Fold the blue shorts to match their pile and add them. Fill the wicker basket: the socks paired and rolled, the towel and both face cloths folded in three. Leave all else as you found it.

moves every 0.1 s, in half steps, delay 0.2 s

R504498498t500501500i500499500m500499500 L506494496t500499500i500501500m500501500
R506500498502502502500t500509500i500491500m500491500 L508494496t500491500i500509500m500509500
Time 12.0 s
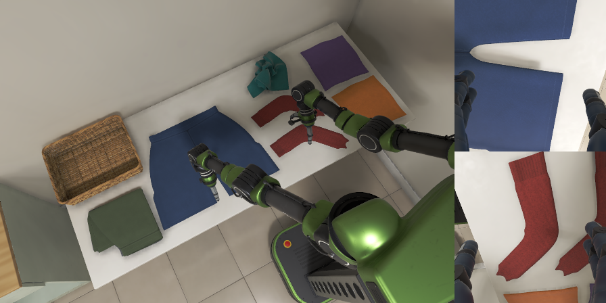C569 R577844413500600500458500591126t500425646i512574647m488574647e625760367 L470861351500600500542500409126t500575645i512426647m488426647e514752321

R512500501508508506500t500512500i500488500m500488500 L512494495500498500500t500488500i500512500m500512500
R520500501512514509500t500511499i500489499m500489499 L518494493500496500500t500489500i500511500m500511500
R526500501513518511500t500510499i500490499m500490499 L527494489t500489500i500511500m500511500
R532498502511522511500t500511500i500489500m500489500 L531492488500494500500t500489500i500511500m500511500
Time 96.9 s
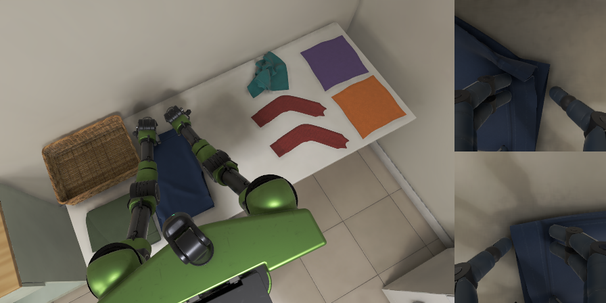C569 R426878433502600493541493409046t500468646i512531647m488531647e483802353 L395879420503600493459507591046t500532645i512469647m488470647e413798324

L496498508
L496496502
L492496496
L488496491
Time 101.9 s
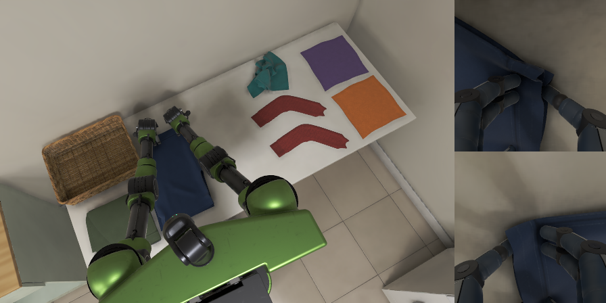C569 R425882432504599490541489410024t500478645i512520647m488520647e480798356 L395882419504599490459511591024t500522645i512481647m488480647e412794328

R507508488t500506500i500495500m500494500 Lt500495500i500505500m500505500
R507508488t500500499i500495500m500494500 L503508488t500494500i500505500m500505500
R507508490t500498500i500494500m500494500 L503508488t500494499i500505500m500505500
R507508490i500495500m500494500 L503508488t500493499i500505500m500505500
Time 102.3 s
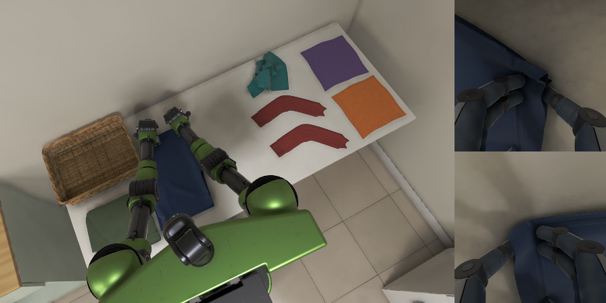C569 R426881431505599490541489410016t500483646i512516647m488515647e481800354 L396882418504599490459511591016t500518646i512485647m488485647e413797326

Ri500495500m500494500 L503508488t500498499i500505500m500505500
R504508492i500495500m500494500 Li500506500m500505500
Ri500495500m500499500 Li500506500m500506500
Ri500494500 Li500506499
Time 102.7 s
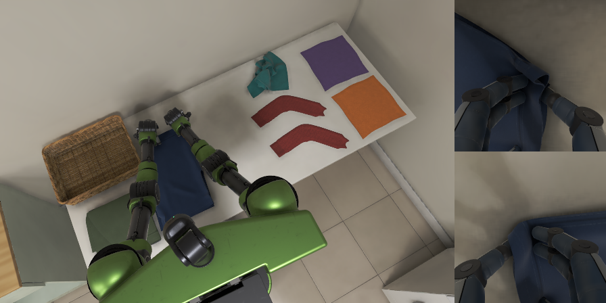C569 R426881430505599490541489410013t500481646i512510647m488510647e482801353 L396881417504599490459511591010t500515646i512489647m488488647e413798325

Ri500494499m500500499 Lt500492497i500506497m500505498
Rt500507498i500494498m500494498 Lt500479491i500515493m500514493
Rt500519492i500485493m500485494 Lt500469483i500523487m500523488
Rt500529484i500477487m500477488 Lt500469481i500525486m500524487
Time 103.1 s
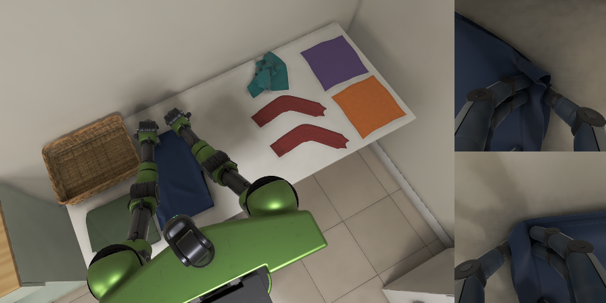C569 R426881429505599490541489410012t500480646i512508648m488509647e482802353 L397881416504599490459511591009t500517646i512492647m488491647e413799324

Rt500530483i500475485m500477487 Lt500471482
Rt500527485i500478487
Rm500480489
Ri500479488
